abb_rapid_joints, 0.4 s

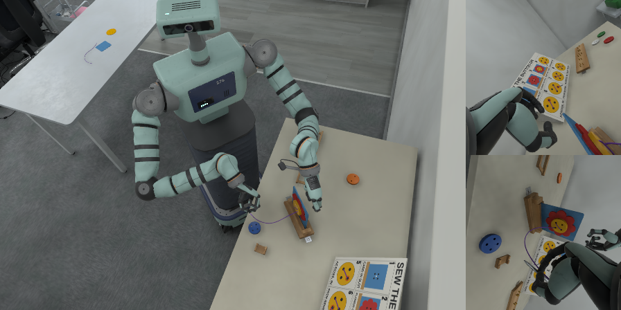R joints 54 39 -63 118 33 -93 30, 508 -84 149, 68 -46 -57, 49 87 -11, 0, tips 16 30 90, 18 42 92, 6 38 52. L joints 53 21 -21 94 51 -102 59, 610 103 223, 17 -3 -98, -97 17 -18, 10, tips 14 -23 91, 15 -56 92, 5 -36 62. Torso joints 279. Base. Camera 878 -208 1149, -52 15 -84, 45 89 -12
T_ROB_R: MoveAbsJ [53.5,38.9,-62.7,118.1,32.7,-93.4,29.7], vmax, fine, tool0;
T_ROB_R: g_MoveTo 0.0;
T_ROB_R: Set_thumb [15.8,30.2,90.3];
T_ROB_R: Set_index [17.9,41.8,91.8];
T_ROB_R: Set_middle [5.5,38.2,52.3];
T_ROB_L: MoveAbsJ [53.1,20.7,-20.6,93.9,50.8,-102.2,59.3], vmax, fine, tool0;
T_ROB_L: g_MoveTo 10.1;
T_ROB_L: Set_thumb [14.3,-23.4,90.8];
T_ROB_L: Set_index [14.6,-55.7,92.0];
T_ROB_L: Set_middle [4.8,-36.4,62.0];
Set_torso [279.0];
Set_base [0.0,0.0,0.0];

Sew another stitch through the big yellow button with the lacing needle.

T_ROB_R: MoveAbsJ [48.8,35.3,-59.6,115.6,20.9,-87.6,40.5], vmax, fine, tool0;
T_ROB_R: g_MoveTo 0.1;
T_ROB_R: Set_thumb [17.8,38.2,86.1];
T_ROB_R: Set_index [17.3,35.2,87.0];
T_ROB_R: Set_middle [5.5,38.2,52.2];
T_ROB_L: MoveAbsJ [53.0,20.7,-20.6,93.8,50.8,-102.1,59.2], vmax, fine, tool0;
T_ROB_L: Set_thumb [14.5,-23.7,90.8];
T_ROB_L: Set_index [14.6,-55.1,92.1];
T_ROB_L: Set_middle [4.8,-36.5,61.5];
